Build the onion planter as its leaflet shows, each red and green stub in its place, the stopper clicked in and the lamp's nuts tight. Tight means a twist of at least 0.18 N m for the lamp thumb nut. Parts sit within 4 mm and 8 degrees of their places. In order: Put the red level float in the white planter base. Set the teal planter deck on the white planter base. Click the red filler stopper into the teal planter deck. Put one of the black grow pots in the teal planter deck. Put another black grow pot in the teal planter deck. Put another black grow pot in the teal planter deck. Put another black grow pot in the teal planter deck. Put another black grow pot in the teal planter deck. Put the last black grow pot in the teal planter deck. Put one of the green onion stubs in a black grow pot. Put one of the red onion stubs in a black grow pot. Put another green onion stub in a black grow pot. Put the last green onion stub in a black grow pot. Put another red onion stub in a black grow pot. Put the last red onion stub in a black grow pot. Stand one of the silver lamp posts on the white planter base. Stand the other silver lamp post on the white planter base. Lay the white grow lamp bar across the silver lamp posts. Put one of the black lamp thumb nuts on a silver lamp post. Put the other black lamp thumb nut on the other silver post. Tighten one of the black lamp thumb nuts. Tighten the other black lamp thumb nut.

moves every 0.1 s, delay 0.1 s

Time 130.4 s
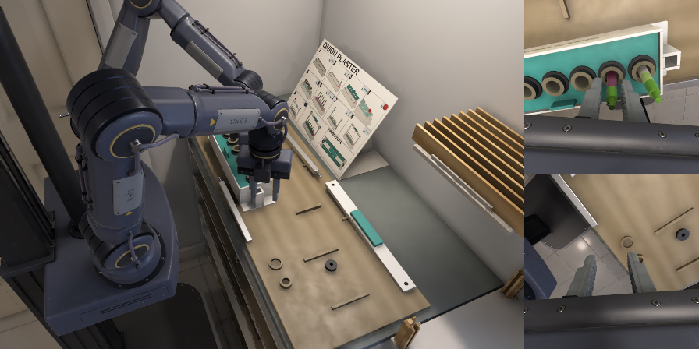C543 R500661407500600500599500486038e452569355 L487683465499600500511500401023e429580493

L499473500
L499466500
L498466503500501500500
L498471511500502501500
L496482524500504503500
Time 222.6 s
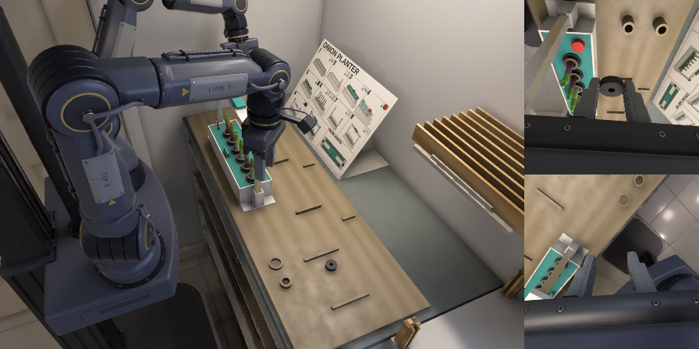C543 R499641407500600500461500408038e438565362 L483657530516593467592498538029e417579503

L482459491499481499500
L481463491499481499500
L481466492499481499500
L480467493499481499500
L480470495498481499500
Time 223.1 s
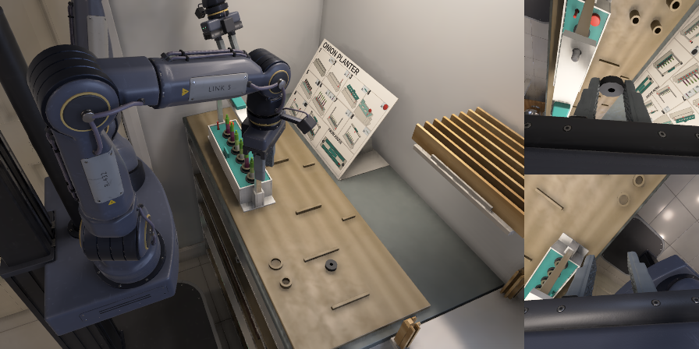C543 R499641407500600500461500408038e438565362 L474637526529592474573496568029e397570495

L481474497498481500500
L481476498498481500500
L482481498498482500500
L485491499499485500500
L488502500499489500500
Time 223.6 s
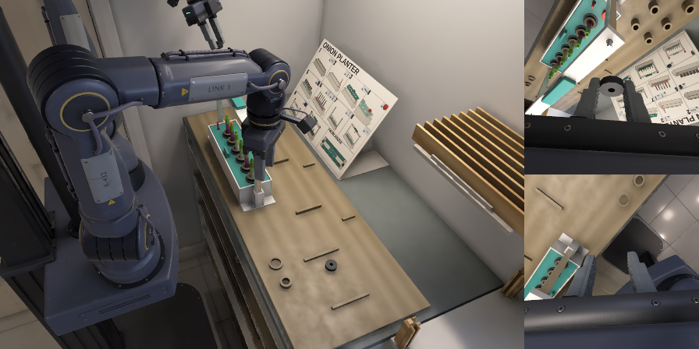C543 R499641407500600500461500408038e438565363 L464625525537591483546498589029e380569491

L494507499499494500500
L497507499
L499504499
hold
hold
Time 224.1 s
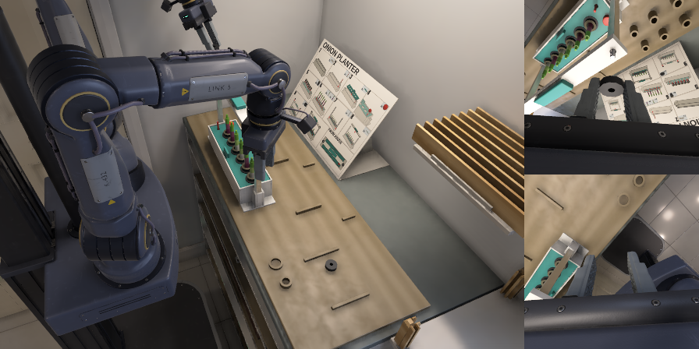C543 R500641407500600500461500408038e438565363 L462628525538591484539499592029e375569490

hold
L499507499
L499515499
L498520499
L498521499
L499517499
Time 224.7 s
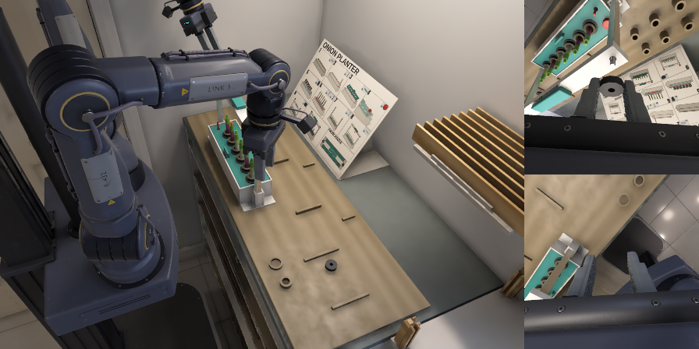C543 R499641407500600500461500408038e438565363 L462633525538591484539499592029e376569490

L499511499
L499507499
L499506499
hold
hold
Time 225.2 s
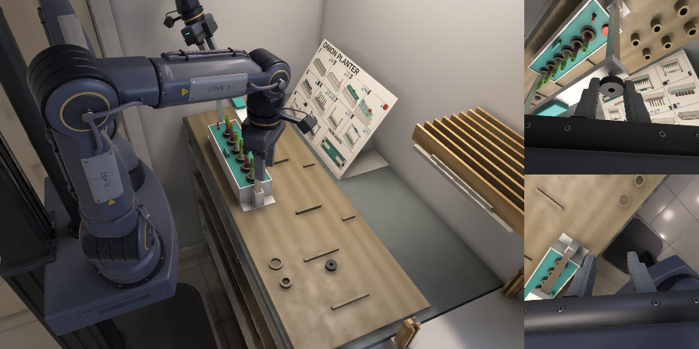C543 R499641407500600500461500408038e438565363 L462640525538591484539499592029e377569491

hold
L499502499
L499505499
hold
L499501499
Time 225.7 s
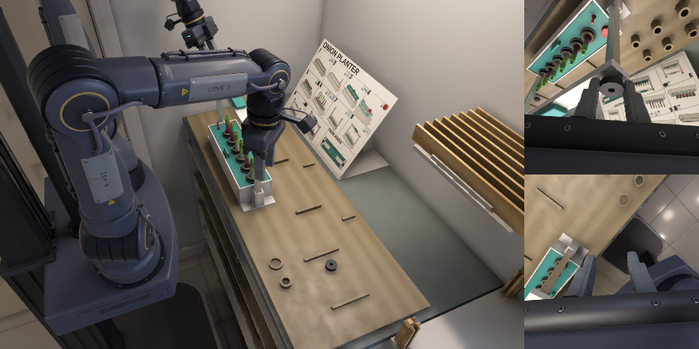C543 R499641407500600500461500408038e438565363 L462641525538591484539499592029e378569491

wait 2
R500494498500500500504
R503490497
R508498496
R514512494e503499518
R521526492500499500500
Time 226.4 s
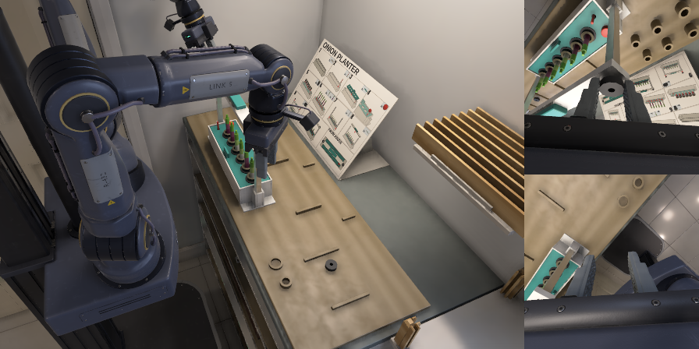C543 R501639406500600500461500408042e438565363 L462641525538591485539499592029e378569491

R526535490
R530540488
R531541487
R530541488501499499500
R531543488
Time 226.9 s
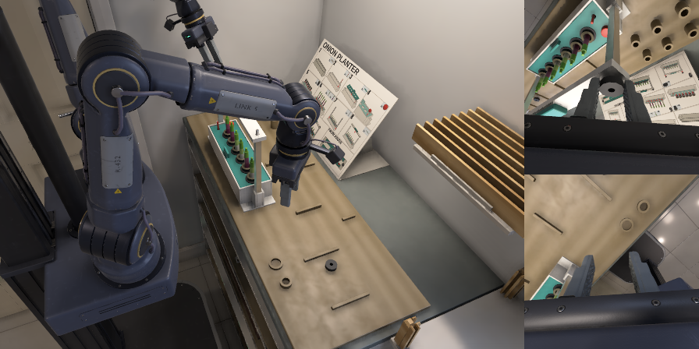C543 R515657401499600499462499407042e448566379 L462641525538591484539499592029e378569491

R531542488500499499500
R531542488500499500500
R531541488
R530540488500499499500
R527540490
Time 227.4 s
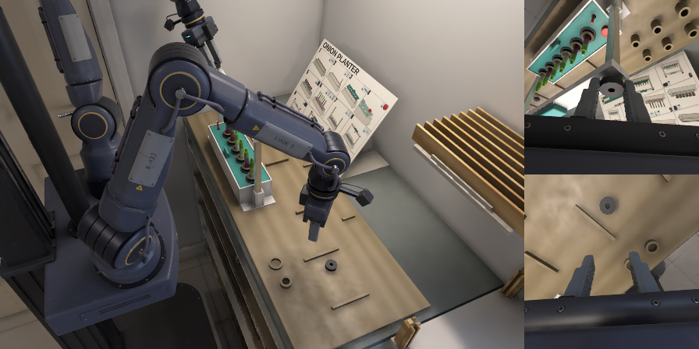C543 R531680395499600500464499407042e468576389 L462641525538591484539499592029e377569491

R522536492501499499500
R514529494
R507521497
R502514499
R500508500
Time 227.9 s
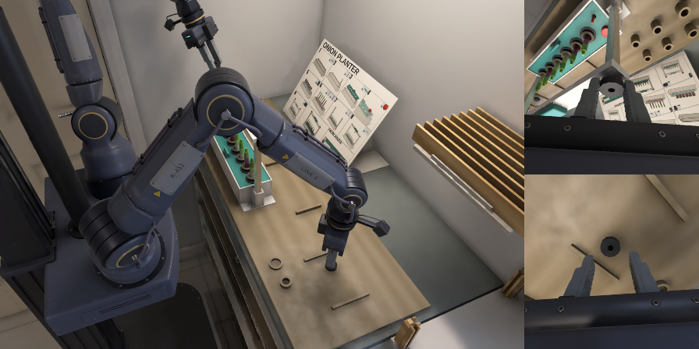C543 R541697391499600500465500406042e482587391 L462641525538591485539499592029e377569491

R499503500
R499501500
hold
hold
R499507500500497499500
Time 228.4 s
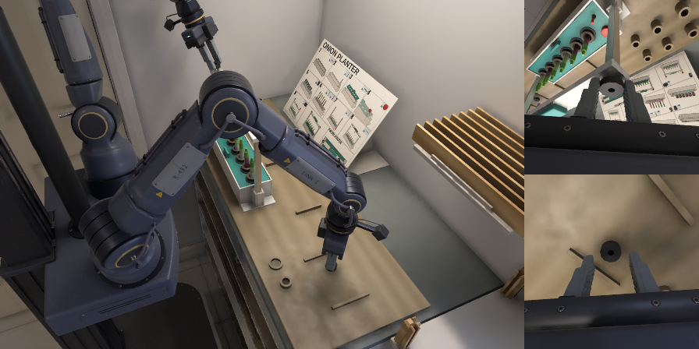C543 R541700391500600500465500406042e483588391 L462641525538591484539499592029e377569491

R499515500500495499500
R499517500499496500500e508510506
R500513500e506509506
R500509500e505506504
R499507499e504505501
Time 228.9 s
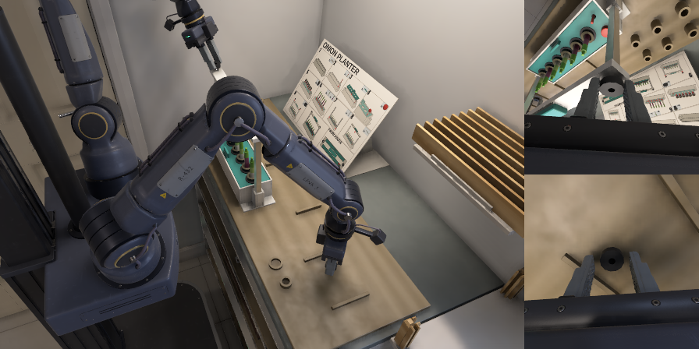C543 R541707392500600499470499405042e486591393 L462641525538591484539499592029e377569491

R499504499e502502501
Re501502500
hold
hold
R500499500501500500460
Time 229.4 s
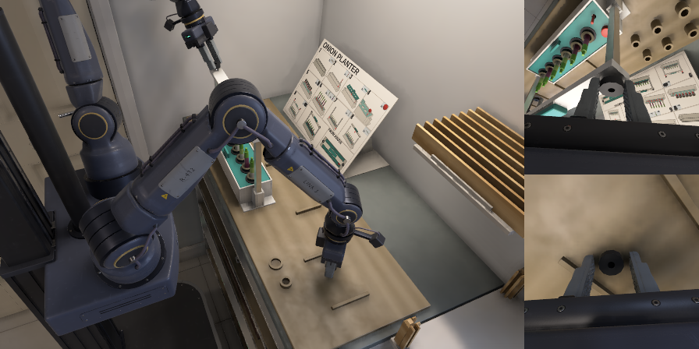C543 R541708391500600499469499405042e487593393 L462641525538591484539499592029e377569491

R500499500501500500460
R499499499500500500460
R499499500
R499499500500500499463
hold
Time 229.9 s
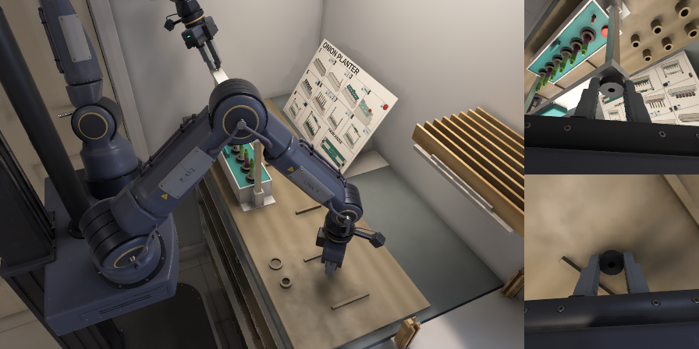C543 R541708391500600500469500405028e487593393 L462641525538591484539499592029e377569491

hold
hold
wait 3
R499489500500499500500
R497478502500498500500
R491465508500495500500
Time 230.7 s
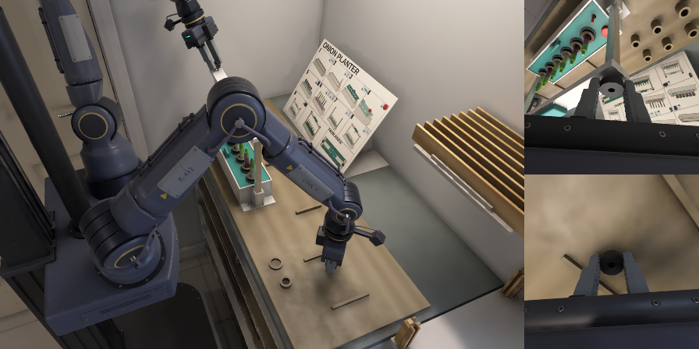C543 R541705392501600500470500404027e486592393 L462641525538591484539499592029e377569491

R484460515500492501500
R479457522500488500500
R475457527500486500500
R474458528499485500500
R474459527499485501500e468481498
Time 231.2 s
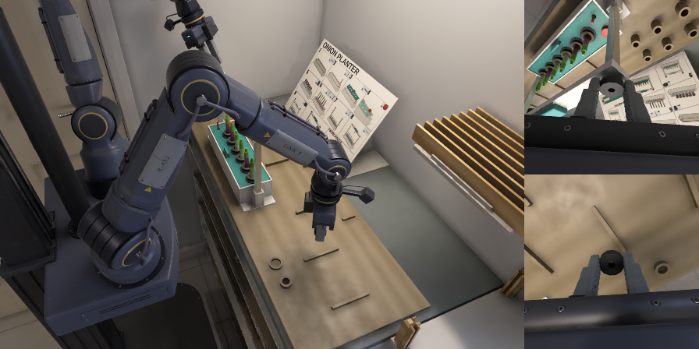C543 R532684402501600500489500401027e472579391 L462641525538591484539499592029e377569491

R474459527500485501500
R474459528500486500500
R473458528500485500500
R474459527500485500500
R475459527500485501500
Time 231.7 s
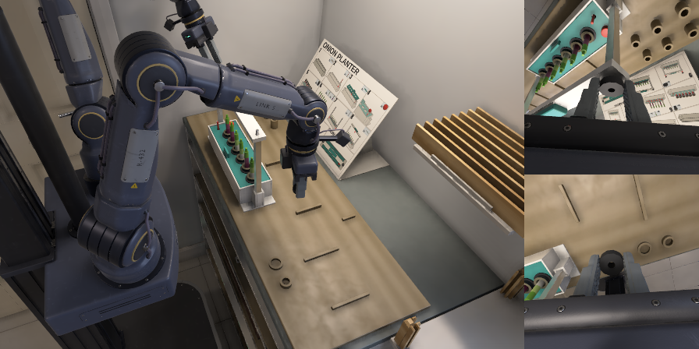C543 R519662417501600500516499401027e456570387 L462641525538591484539499592029e377569491

R474460527500486501500
R474460527500486500500
R473459528500485500500
R474459527500485500500
R474459527500485500500
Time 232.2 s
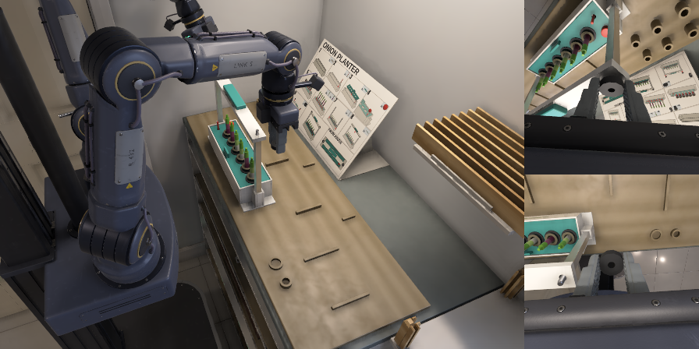C543 R505641432501600500542499409027e447567382 L462641525538591484539499592029e377569491

R476463524500487501500
R480470520500489501500
R485483515500491500500
R490496510500494500500e495500506
R495504504
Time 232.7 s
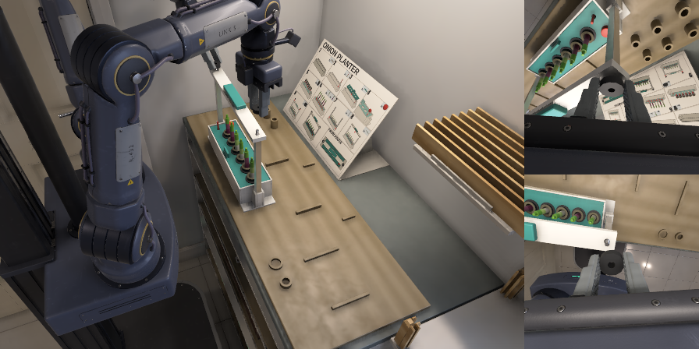C543 R495627443501600499560499420027e444566384 L462641525538591484539499592029e378569491

R498506501
R499505499
hold
hold
hold
R499507498502500500500
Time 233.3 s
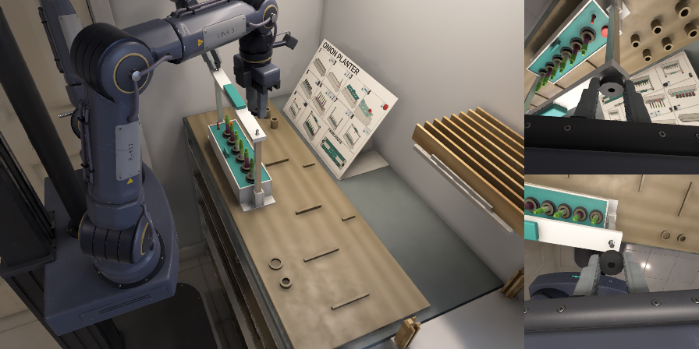C543 R495629444501600499561499420027e443566385 L462641525538591484539499592029e378569491

R499515498503500501500
R499521498
R500521499
R499517499
R499511499
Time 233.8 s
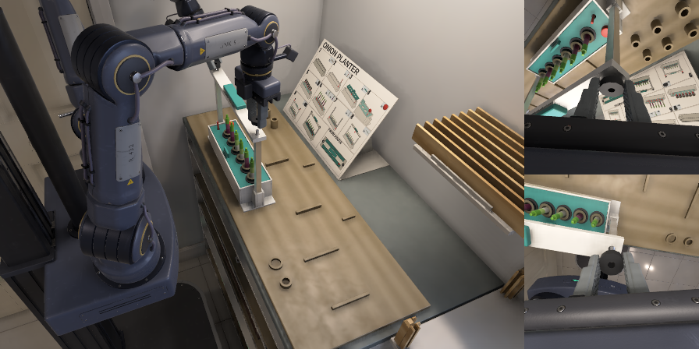C543 R495637444500600502560502420027e444566384 L462641525538591484539499592029e378569491

R499508499
R499506499
R499503499
hold
hold
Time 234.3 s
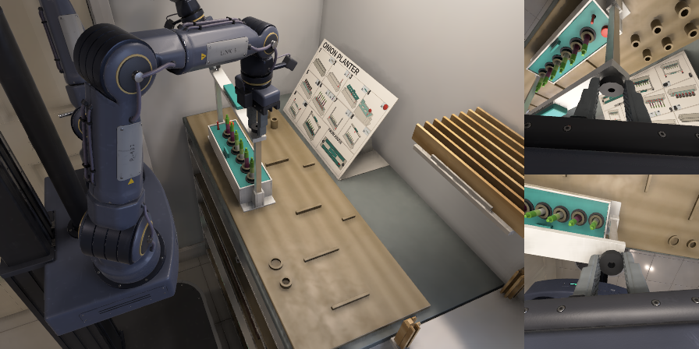C543 R495641444500600502561502420027e444567385 L462641525538591484539499592029e378569491

R499502499
R500505499
hold
R499501498
hold
